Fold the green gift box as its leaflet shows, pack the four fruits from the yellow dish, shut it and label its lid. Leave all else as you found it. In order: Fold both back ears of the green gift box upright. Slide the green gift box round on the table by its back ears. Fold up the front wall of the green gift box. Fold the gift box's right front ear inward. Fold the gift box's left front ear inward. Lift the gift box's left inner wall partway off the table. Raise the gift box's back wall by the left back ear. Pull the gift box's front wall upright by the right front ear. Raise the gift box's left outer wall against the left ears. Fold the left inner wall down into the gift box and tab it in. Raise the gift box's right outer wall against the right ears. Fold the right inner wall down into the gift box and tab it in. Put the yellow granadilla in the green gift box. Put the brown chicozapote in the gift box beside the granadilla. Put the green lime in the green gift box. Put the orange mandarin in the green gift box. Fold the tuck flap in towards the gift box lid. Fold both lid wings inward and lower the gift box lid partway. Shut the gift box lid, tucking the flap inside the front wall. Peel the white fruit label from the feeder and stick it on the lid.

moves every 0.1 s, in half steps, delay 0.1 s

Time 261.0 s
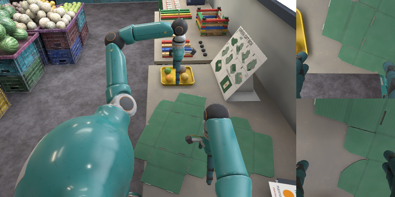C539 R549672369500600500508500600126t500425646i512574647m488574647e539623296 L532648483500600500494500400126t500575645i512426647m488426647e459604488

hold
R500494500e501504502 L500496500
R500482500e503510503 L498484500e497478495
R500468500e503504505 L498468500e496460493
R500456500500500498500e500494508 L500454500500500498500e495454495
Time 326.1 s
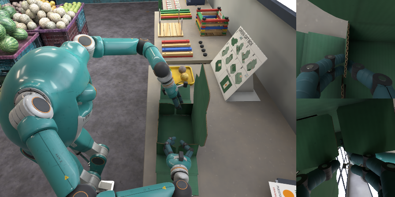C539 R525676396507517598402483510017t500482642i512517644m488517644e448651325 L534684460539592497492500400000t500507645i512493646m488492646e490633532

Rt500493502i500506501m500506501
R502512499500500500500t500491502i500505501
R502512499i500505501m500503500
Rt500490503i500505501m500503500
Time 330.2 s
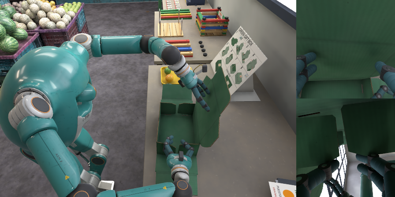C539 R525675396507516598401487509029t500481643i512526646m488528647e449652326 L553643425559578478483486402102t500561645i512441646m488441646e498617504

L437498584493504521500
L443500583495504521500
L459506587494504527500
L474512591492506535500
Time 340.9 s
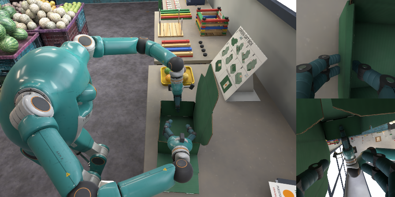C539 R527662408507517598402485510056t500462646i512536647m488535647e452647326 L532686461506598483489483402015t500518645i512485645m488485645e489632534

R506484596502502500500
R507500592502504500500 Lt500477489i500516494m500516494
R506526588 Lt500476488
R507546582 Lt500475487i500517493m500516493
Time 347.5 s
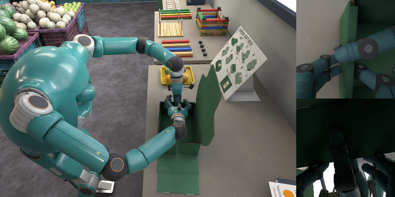C539 R531674461509514599401487511058t500462645i512536647m488538647e467659358 L532686461506598482489483402007t500511644i512486646m488486646e489632534

R505478495499500506500t500472496i500519498m500510499 L502504500500500502500t500503500i500497500m500497500
R502470474t500483496i500504499 Lt500504500i500496500m500496500
R496472446t500501500i500496500 Lt500511500i500491500m500491500
R492474422t500513503 L496486501t500519501i500484500m500483500
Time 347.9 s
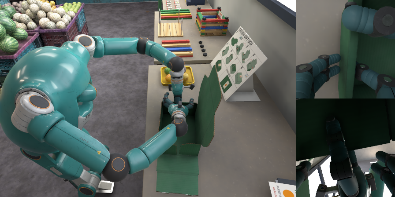C539 R532670459509516598402485512110t500429642i512560646m488553647e468655354 L532686461505598482489483402014t500514644i512483646m488483646e489632534

R491468409t500515503 L494460501t500525501i500477500m500477500
R492454412 L492438500t500522500i500480500m500480500
R493438416 L489432502t500514500
R492442428497496495500 L488438499
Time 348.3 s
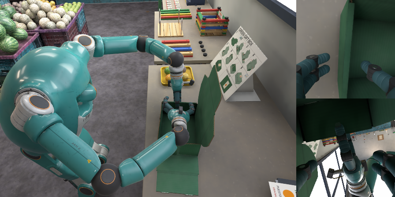C539 R530662441509516598402485512095t500443645i512555646m488554646e463651341 L531678461505598482489482402060t500539645i512462647m488461647e490628534

R492456438495490486500t500501500 L487442493502500499500
R494474447491486477500 L488458472507498489500
R493490453488484472500 L490484448513496480500
R494496455487484468500 L489502432519494474500
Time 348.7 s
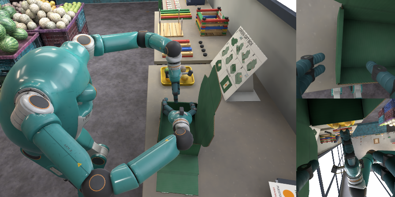C539 R528652427505519598400494506093t500444645i512555646m488554646e460644333 L529666458509598484489485402071t500545645i512456646m488456646e491622533

R494498457489482469500 L491510424519494472500
R494496457487482470500 L492518430517494473500
R491496459487482468500 L493530443513496478500
R491496459487482468500 L495546462510498486500
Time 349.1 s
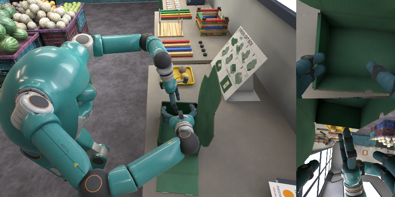C539 R526651418498528596402517493093t500445645i512555646m488554646e460640330 L527667444528596498492500400072t500545645i512456646m488456646e496621517

R491498459487484470500 L498562483
R495496460487484468500 L501574496
R497498462487482468500 L502576500
R497500462485482470500 L500570500
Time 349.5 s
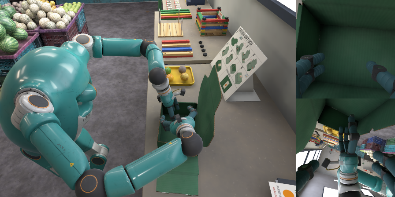C539 R525650409494538592410538478093t500445645i512555646m488554646e459636328 L527679439534594502493505400072t500545645i512456646m488456646e497627511

R498502467484482472500 L500560500
R501502469482482473500 L500548500
R505504470482482473500 L500542500
R505506472482482473500 L500528500
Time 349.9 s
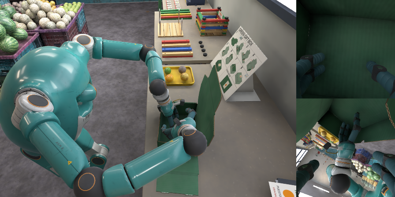C539 R524650401491550586424553461093t500445645i512555646m488554646e459632327 L527693439534594502492505400072t500545645i512456646m488456646e496634511

R504508474482480473500
R506508473482480471500
R508508473482482471500 Lt500502500m500502502
R506506473482482473500
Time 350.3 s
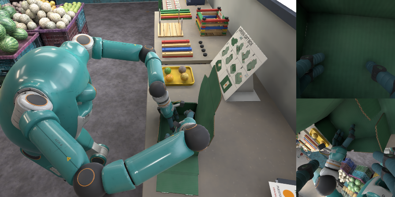C539 R525652394491563577443560444093t500445645i512555646m488554646e460628327 L527694439535594502493505400072t500544645i512456646m488454645e496634511

R506504473482482473500
R506506473482482473500 Lt500502501m500502502
R506508475482482473500 Lm500503502
R506506475482482473500e491480487
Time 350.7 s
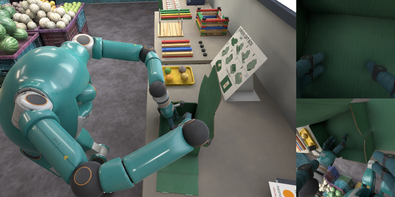C539 R526653388495575566465561429093t500445645i512555646m488554646e460625326 L527693439535594503493506400072t500545645i512456646m488455646e496634510

R505506472482482473500 Lm500503502
R505514462487484476500 Lt500503500
R502526449494488480500
R499542434503492486500
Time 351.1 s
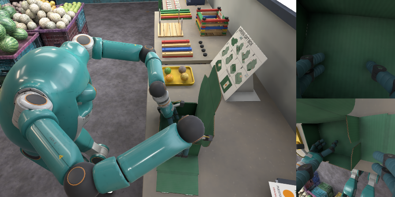C539 R526655381502583556487556418093t500445645i512555646m488554646e457622323 L527693439535594503493506400072t500545646i512456646m488455646e496634510

R497554419512498495500 L500522502498500501500
R496564413517500498500 Lm500503502
R497564417519500498500
R500570438515500499500
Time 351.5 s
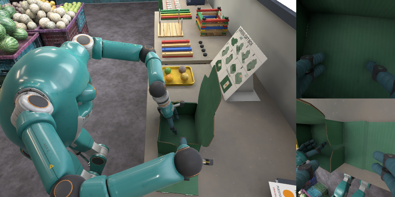C539 R525666365506578562493562422093t500445645i512555646m488554646e449628317 L527693439535594503493506400072t500545645i512456646m488455646e496634510

R501576469
R502574492
R502560500 Lt500503500
R502540500
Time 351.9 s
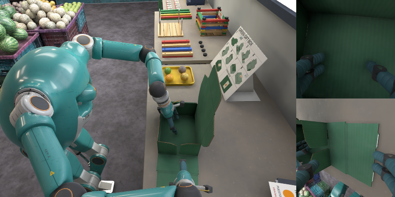C539 R525681357506574567494567426093t500445645i512555646m488554646e447635317 L527693439535594503493506400072t500545645i512456646m488455647e496634510

R504518501
hold
Lm500503501
hold
R503502507500502500500 L500522500500500502500t500503501
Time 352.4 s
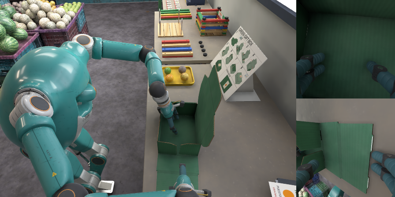C539 R524686357506574567494567426091t500445645i512553646m488553646e447638318 L527693439535594503493506400072t500546645i512456646m488455647e496634510

R502500519502504500500i500502500m500502500 L500522500502500500500
R501500523502504500500 L500522502504500501500
R502500519
R501496515i500499501
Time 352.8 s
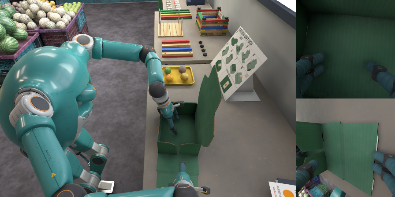C539 R525685360508574566492567426093t500445645i512556646m488554646e446638317 L527693439535593504493507400072t500545646i512456646m488455647e496634510

R502488511 Lm500504500
R502478509i500496501m500498501
R504468509i500494501m500496501
R505462515m500494501
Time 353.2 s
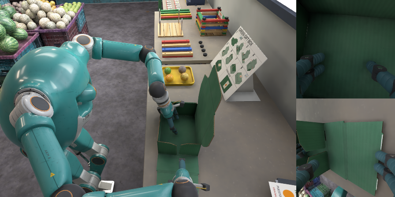C539 R524683361508575566492566426096t500445645i512559646m488558646e446636317 L527693439535594504493506400072t500545646i512456646m488455647e496634510

R505456524i500492501
R505454532m500492501 Lt500504500m500505500
R506454543i500490501
R507460549504498501500i500490501m500491501
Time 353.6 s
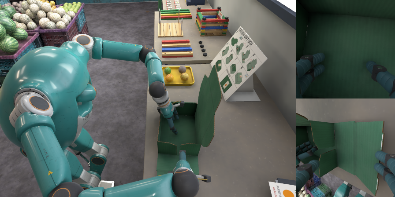C539 R525674364508575566491566425097t500445645i512559646m488558646e446633316 L527693439535593503493506400072t500545646i512456646m488455647e496634510

R507468555i500489501m500491501 Lt500504501m500505500
R504480534m500492501
R501490496
R499502463i500502500m500502500
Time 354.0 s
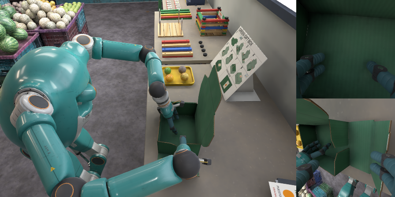C539 R526666372507575566492566425088t500444645i512550647m488550647e449630318 L527693439535593503493506400072t500546645i512456646m488456647e496634510

R497522450i500505500m500505500 L500522500504500501500
R497538450
R499542451i500504499
R501530463
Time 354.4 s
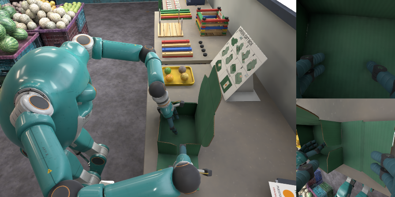C539 R525670363507574567492567426091t500444645i512552647m488553647e447631316 L527693439536593503493506400072t500545646i512456646m488455646e496634510

R502514484i500501500
hold
hold
R502508499m500501499 Lm500505500
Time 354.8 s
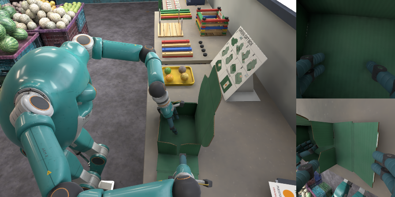C539 R524673359507574567492567426092t500445645i512554647m488553647e446633316 L527693439536593503493506400072t500545646i512456646m488455646e496634510

R500538498508500500500t500495500i500505500m500506500 Lt500504500
R499566498517502498500m500506500
R501552506525502498500
R504518517531500497500
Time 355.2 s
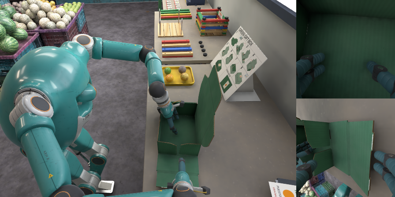C539 R524682359508568573492573432100t500441645i512558647m488558647e445637317 L527693439536593503493506400072t500545645i512456646m488456646e496634510

R505498532536500496500t500499500
R505494540536500496500
R508490545536500496500 Lt500504501
R510484545536500496500 Lm500505501
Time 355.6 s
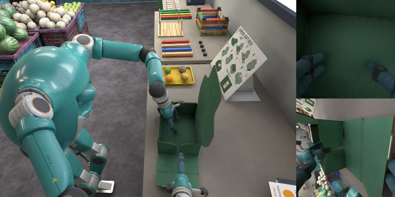C539 R524681367510547588495588453102t500440645i512559647m488559647e445646319 L527693439536593503493506400072t500545645i512456646m488456646e496634510

R508476545538500497500
R506470543536500496500
R507464547530500497500m500499500
R506462551521500499500e502510509
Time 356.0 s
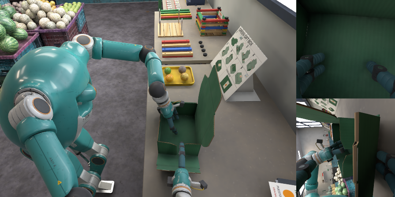C539 R526675376511523597498597478104t500439645i512561646m488561647e445653324 L527693439536593503493506400072t500545645i512456646m488455647e496634510

R506462551513500499500m500498500
R508464553508500500500
R508472551i500497500m500498500
R508480545
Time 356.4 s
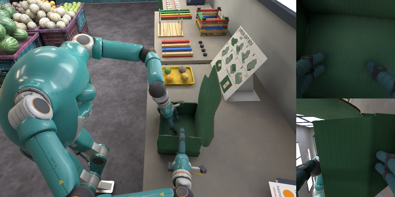C539 R527666388511514598498599486104t500439645i512561646m488561646e446654325 L527693439536593503493506400072t500545645i512456646m488456647e496634510

R504490526m500497500
R502498509i500497501m500498501
Rm500498501
hold
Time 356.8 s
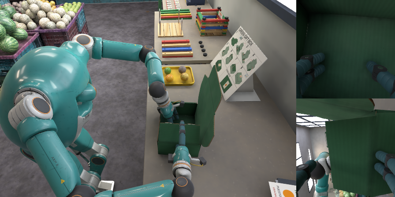C539 R527664393511514598498599486103t500439645i512560646m488559646e447654326 L527693439536593503493506400072t500545645i512456646m488456647e496634510

R502504499t500504500i500494500m500495500
R502510500t500505500
R502518500i500495500m500495500
R502522500t500503500i500494500m500495500
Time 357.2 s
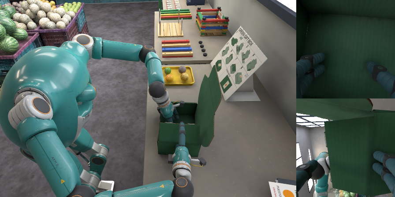C539 R527665393511514598498599486095t500443645i512555646m488555647e447655326 L527693439536593503493506400072t500545645i512456646m488456647e496634510

R500524500t500502500i500494500m500495500
R499520504494500501500t500503500i500494500m500495500
R500514508485500503500t500503500i500494500m500495500 Lm500505500
R500508510481500502500t500504500i500494500m500495500
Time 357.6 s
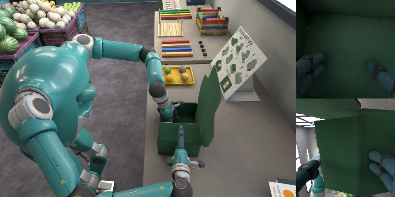C539 R527669393511518598498598483086t500446645i512548646m488550647e446656327 L527693439536593503493506400072t500545645i512456646m488456647e496634510

R498510510479500503500t500504500i500494500m500495500
R499508514474500504500t500504500i500494500m500495500
R500502516468500505500t500504500i500494501m500495500
R500500516464498504500t500504500i500494501m500495500
